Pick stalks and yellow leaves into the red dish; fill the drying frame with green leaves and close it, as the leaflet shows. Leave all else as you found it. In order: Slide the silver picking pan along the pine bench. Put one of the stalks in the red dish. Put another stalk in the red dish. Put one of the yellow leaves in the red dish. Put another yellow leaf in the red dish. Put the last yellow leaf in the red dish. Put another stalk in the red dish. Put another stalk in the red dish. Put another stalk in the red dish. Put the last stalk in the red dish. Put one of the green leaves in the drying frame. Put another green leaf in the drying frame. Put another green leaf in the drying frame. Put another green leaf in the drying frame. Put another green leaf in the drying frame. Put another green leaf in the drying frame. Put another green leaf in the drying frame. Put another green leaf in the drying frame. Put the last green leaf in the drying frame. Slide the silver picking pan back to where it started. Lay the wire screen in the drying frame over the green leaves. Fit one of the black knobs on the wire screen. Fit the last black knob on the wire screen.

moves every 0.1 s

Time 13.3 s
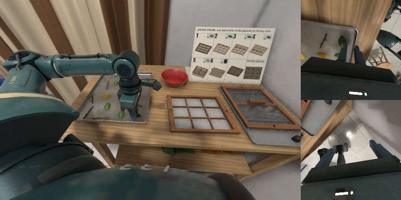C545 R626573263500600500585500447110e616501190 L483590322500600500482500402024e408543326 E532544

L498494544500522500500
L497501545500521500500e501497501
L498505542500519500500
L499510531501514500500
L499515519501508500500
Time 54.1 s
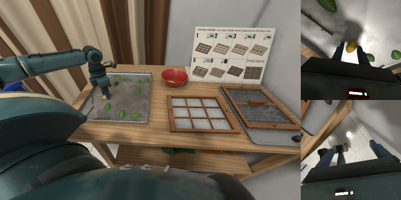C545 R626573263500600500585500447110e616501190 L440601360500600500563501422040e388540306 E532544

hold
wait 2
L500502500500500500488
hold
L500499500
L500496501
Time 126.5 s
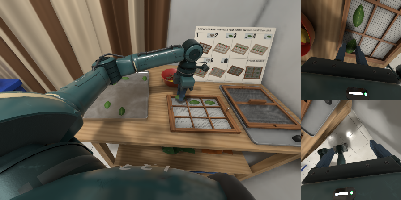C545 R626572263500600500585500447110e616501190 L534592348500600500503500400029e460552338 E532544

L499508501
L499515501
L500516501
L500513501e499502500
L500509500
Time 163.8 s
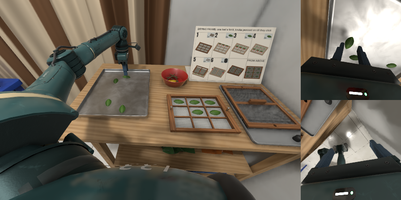C545 R626572263500600500585500447110e616501190 L461592404501600500506500400040e429546336 E532544

hold
hold
L498512503500499501500e502501500
L496522505500498500500e503504501
L498520504500498500500
L499512501
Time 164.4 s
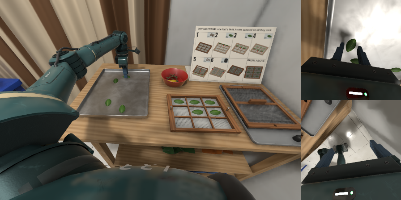C545 R626572263500600500585500447110e616501190 L460599405500600500508500400040e430547336 E532544

L500507500
L500505500
hold
L500502500
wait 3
L500502501500500500488
hold
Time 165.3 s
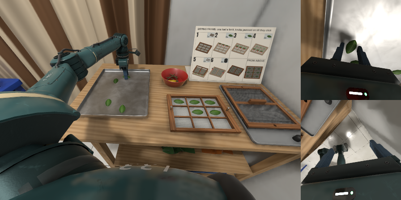C545 R626572263500600500585500447110e616501190 L460601405500600500509500400040e430548336 E532544

hold
L500502500
hold
hold
hold
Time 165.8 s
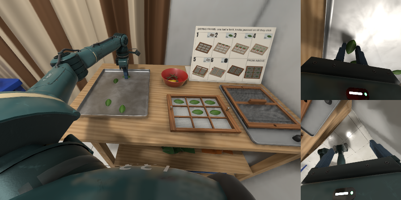C545 R626572263500600500585500447110e616501190 L460601405500600500509500400029e430548336 E532544

L500499500
L500496500
L500496500500500500497
hold
hold
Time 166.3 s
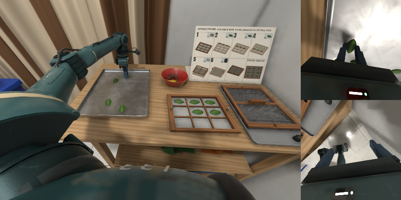C545 R626572263500600500585500447110e616501190 L460599405500600500509500400026e430547336 E532544

hold
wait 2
L500500500500518500514
L499501500500534500500
L499504500500526500500
L500506500
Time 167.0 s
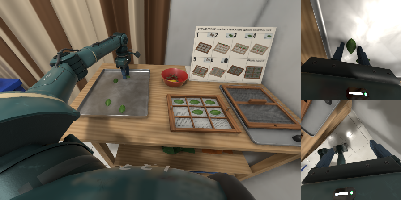C545 R626572263500600500585500447110e616501190 L460600405500600500476500403040e430548336 E532544

hold
L500502500501500500488
hold
L500503500500500500500
hold
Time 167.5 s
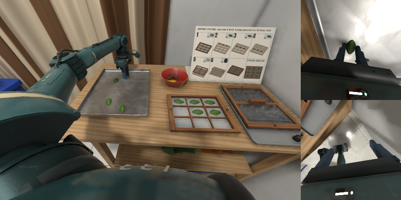C545 R626572263500600500585500447110e616501190 L460601405500600501475501403029e430548336 E532544

L501502500
L501499500
L500496500
hold
hold
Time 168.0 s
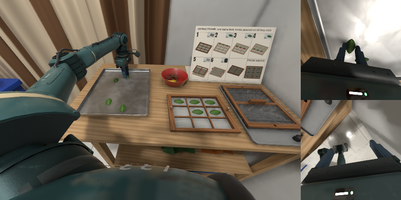C545 R626572263500600500585500447110e616501190 L460600405500600501476501403028e430547336 E532544

hold
L500500501500482500512
L500501502499468500500
L499504502499476500500
L499505501500491500500
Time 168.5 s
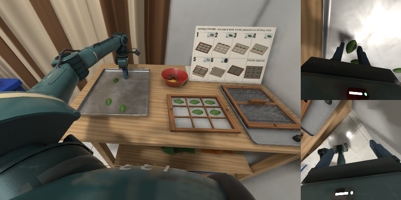C545 R626572263500600500585500447110e616501190 L460601406500600500507500400039e431548336 E532544

L500504500
hold
hold
L500502500499500500500
L500502500499500500488
hold
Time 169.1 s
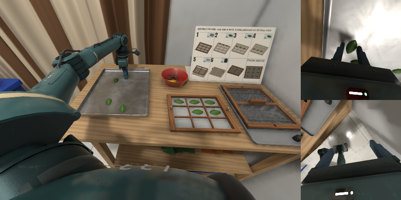C545 R626572263500600500585500447110e616501190 L460601406500600500507500400033e431548337 E532544

hold
hold
hold
L500500499
L500497499
L500497500
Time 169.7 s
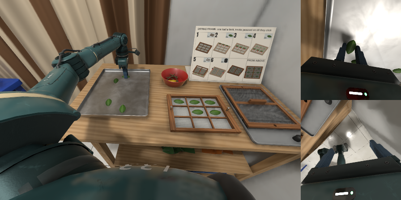C545 R626572263500600500585500447110e616501190 L460600406500600499507499400027e431548336 E532544

hold
hold
hold
hold
L499500500501519500513
L498500500501536500500
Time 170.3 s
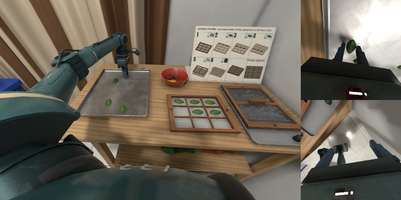C545 R626572263500600500585500447110e616501190 L459600406500600500489500401038e431548336 E532544

L498503500500528500500
L499506500500510500500
hold
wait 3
L500502500500500500487
hold
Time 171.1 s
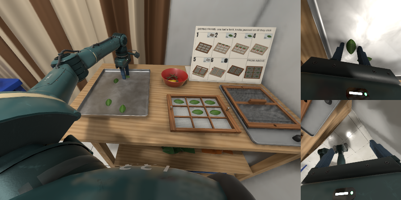C545 R626572263500600500585500447110e616501190 L459601406500600500472500404040e431548336 E532544

hold
hold
hold
L500499500
L499496500
hold
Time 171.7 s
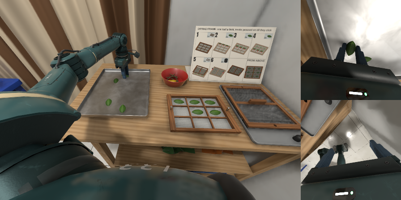C545 R626572263500600500585500447110e616501190 L459600406500600500472500404028e430548336 E532544

hold
hold
L502486499500499500496
L505474496
L515471485500498500500
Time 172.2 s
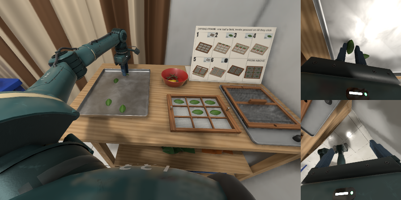C545 R626572263500600500585500447110e616501190 L460594405500600500473500404024e430546336 E532544

L527477474499498500500
L534485467499497500500e491498497
L529494471e494500498
L515499484e497499499
L503501496499499500500
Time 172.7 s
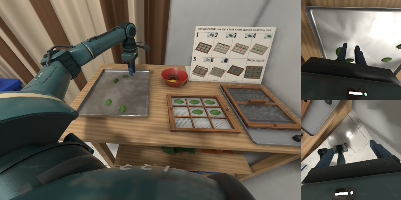C545 R626572263500600500585500447110e616500190 L473587392500600500476500403024e426545335 E532544

hold
hold
L492500508500499500516
L483501517500498500500
L476503525500496500500
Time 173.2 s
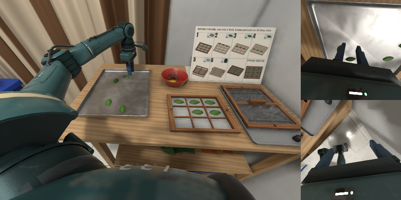C545 R626572263500600500585500447110e616501190 L469587396500600500478500402037e426545335 E532544

L474505528501495500500
L479510523501496500500
L486514515
L494510507
hold
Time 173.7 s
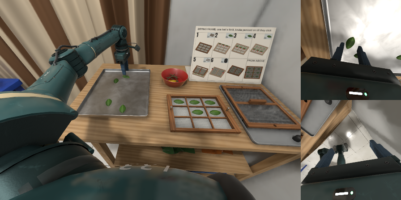C545 R626572263500600500585500447110e616501190 L460592405500600500484500401040e431545337 E532544

L499500500
hold
L500502500
L499512501500499500500
L498522501
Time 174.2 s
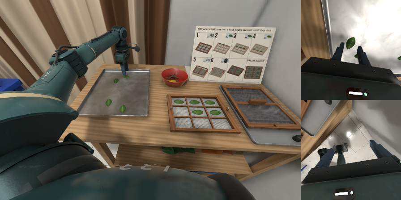C545 R626572263500600500585500447110e616501190 L460594406500600500484500401040e431546337 E532544

L498521501500499500500
L500513501
L500507500
L500505500
hold
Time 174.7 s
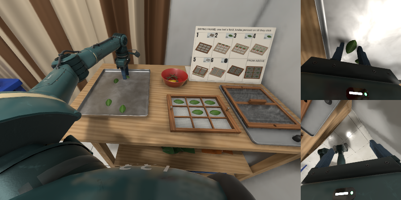C545 R626572263500600500585500447110e616501190 L459601406500600500485500401040e431549336 E532544

hold
hold
L500503500499500500487
hold
hold
hold
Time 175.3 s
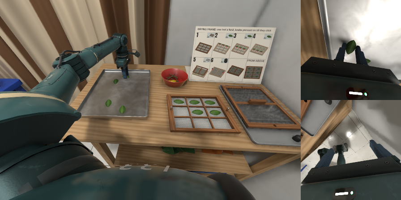C545 R626572263500600500585500447110e616501190 L459601406500600500485500401029e431549337 E532544

hold
L499500499
L499497499
L500497500
hold
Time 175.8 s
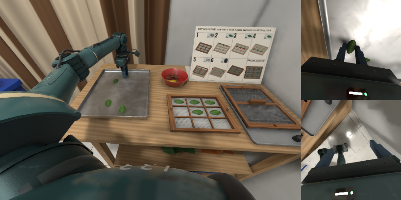C545 R626572263500600500585500447110e616501190 L459600406500600499485499401027e431548336 E532544

hold
L500499500
hold
L500500500500504500513
L499500500500520500500
L498501500501532500500
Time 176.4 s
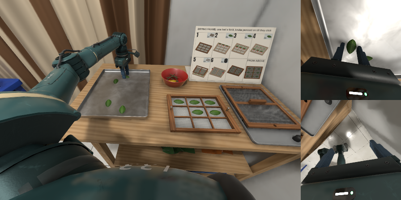C545 R626572263500600500585500447110e616501190 L459600406500600499466499406040e431548336 E532544

L498503500501523500500
L499505500
hold
L500502499500500500487
hold
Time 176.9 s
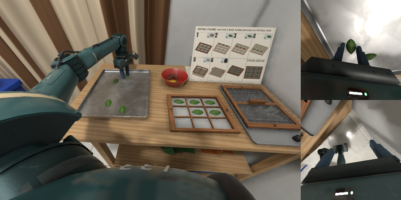C545 R626572263500600500585500447110e616501190 L459601406500600500453500412032e430549336 E532544

hold
hold
hold
L500499501
L500497500
L500497500
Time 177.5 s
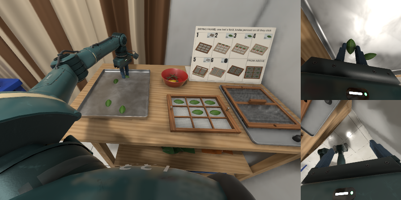C545 R626572263500600500585500447110e616501190 L459600406500600500453500412028e430549336 E532544

hold
hold
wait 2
L500500500500501500513
L500500501500506500500
L501501501500510500500
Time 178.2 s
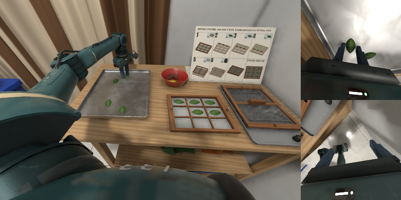C545 R626572263500600500585500447110e616501190 L459600406500600500450500413038e430548336 E532544

L501503501500507500500
L500506500
hold
hold
L500503500500500500488
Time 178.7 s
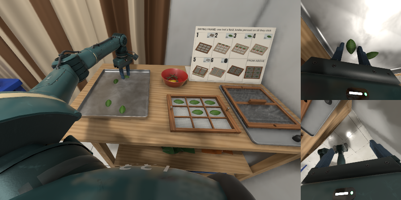C545 R626572263500600500585500447110e616501190 L459601406500600500445500417040e431549336 E532544

hold
hold
hold
L500503501500500500497
hold
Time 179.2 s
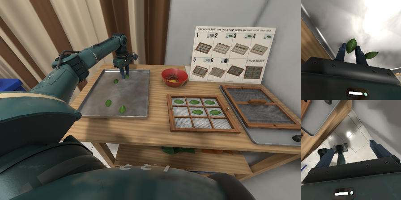C545 R626572263500600500585500447110e616501190 L459601406500600500445500417029e431549336 E532544

L500502500500500500496
L500499500500500500509
L500497500
L500496500
hold
